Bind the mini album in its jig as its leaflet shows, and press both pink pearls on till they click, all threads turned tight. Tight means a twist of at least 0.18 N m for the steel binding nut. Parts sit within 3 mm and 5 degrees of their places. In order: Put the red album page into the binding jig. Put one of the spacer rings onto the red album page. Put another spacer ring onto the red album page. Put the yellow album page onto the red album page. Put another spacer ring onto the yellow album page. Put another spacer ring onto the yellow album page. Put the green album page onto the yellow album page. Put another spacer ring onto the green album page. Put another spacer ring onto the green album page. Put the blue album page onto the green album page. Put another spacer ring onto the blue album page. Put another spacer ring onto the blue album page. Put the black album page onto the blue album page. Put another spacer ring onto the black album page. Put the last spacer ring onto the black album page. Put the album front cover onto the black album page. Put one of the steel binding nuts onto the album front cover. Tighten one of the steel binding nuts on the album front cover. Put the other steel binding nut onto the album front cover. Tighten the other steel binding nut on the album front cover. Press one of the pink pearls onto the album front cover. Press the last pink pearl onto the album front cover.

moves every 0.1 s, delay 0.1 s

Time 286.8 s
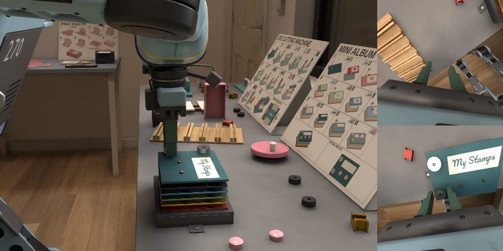C515 R490565439499600501525501403033e490493363 L486556496499600499426499433042e464485568

R500500500500460500500
R500500500500476500500
R500500500500489500500
hold
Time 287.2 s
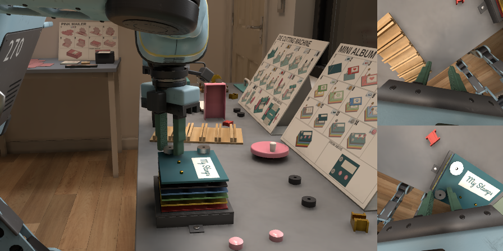C515 R490565439500600500576500435033e490492363 L486556496499600499426499433042e464485568

hold
R500500500500506500467
R500500500500514500500
R500501500500531500500e500501500
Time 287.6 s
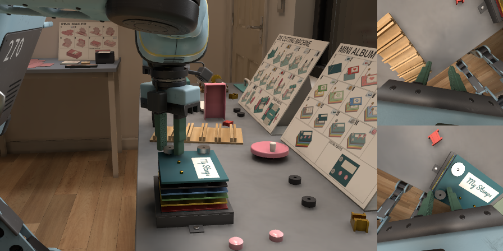C515 R490565439500600500575501434029e490492364 L486556496499600499426499433042e464485568

R500501500500547500500
R500501500500554500500
R499500500500555500500e499506497
R499500500501555500500
